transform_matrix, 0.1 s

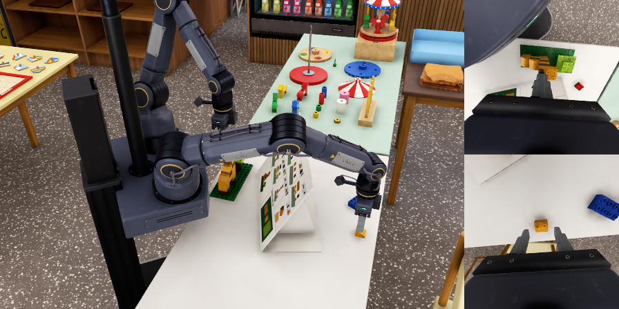R 593 -393 53, -1 1 -100, 65 76 0, 52. L 278 15 204, 1 1 -100, 64 77 1, 0. Base. Camera -112 -1301 1118, 24 78 -58, 94 -33 -5
right matrix: -0.764 0.646 -0.008 0.593 0.646 0.764 0.006 -0.393 0.010 0.000 -1.000 0.053; gripper: 0.052
left matrix: -0.769 0.639 0.006 0.278 0.639 0.769 0.005 0.015 -0.002 0.008 -1.000 0.204; gripper: 0.000
base: 0.000 0.000 0.000

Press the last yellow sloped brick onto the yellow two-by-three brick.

right matrix: -0.763 0.646 -0.008 0.593 0.646 0.764 0.006 -0.393 0.010 0.000 -1.000 0.053
left matrix: -0.769 0.639 0.006 0.278 0.639 0.769 0.006 0.014 -0.001 0.008 -1.000 0.194
